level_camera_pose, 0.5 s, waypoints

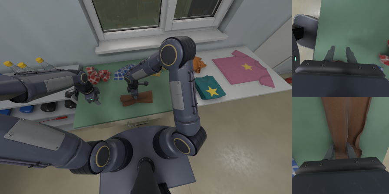R -82 655 386, 1 100 0, 17 0 -98, 36. L -312 560 293, 0 100 0, -42 0 91, 36. Base. Head -10 60. Camera 1432, 0 87 50, 100 0 0
R480664347501600500517500402036 L422640323500600500458500591036 B500500500 E500500

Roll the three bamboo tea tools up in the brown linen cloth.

R480664347500600501517501402033
